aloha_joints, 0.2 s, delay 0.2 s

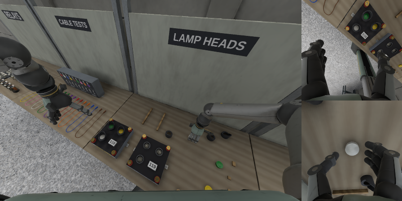R joints 82 49 -123 93 -51 -7 -20, 474 -333 49, 0 0 -100, -89 45 1, 64, tips 0 -42 145, 23 40 147, 0 40 147, -23 40 146. L joints 149 63 -142 121 -81 22 -122, 425 380 391, -1 0 -100, 17 -98 0, 126, tips 0 76 145, 23 -74 147, 0 -74 147, -23 -74 147. Torso joints 924. Base. Camera 135 0 801, 69 -1 -73, -1 -100 0
[2.603, 1.100, -2.482, 2.106, -1.414, 0.380, -2.132, 1.00, 0.000, 0.076, 0.145, 0.023, -0.074, 0.147, 0.000, -0.074, 0.147, -0.023, -0.074, 0.147, 1.431, 0.863, -2.144, 1.625, -0.895, -0.122, -0.353, 0.51, 0.000, -0.042, 0.145, 0.023, 0.040, 0.147, 0.000, 0.040, 0.147, -0.023, 0.040, 0.146, 0.924, 0.000, 0.000, 0.000]

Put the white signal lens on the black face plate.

[2.602, 1.099, -2.482, 2.105, -1.414, 0.380, -2.132, 1.00, 0.000, 0.076, 0.145, 0.023, -0.074, 0.147, 0.000, -0.074, 0.147, -0.023, -0.074, 0.147, 1.408, 0.849, -2.144, 1.602, -0.877, -0.125, -0.358, 0.42, 0.000, -0.037, 0.145, 0.023, 0.035, 0.147, 0.000, 0.035, 0.147, -0.023, 0.035, 0.146, 0.924, 0.000, 0.000, 0.000]
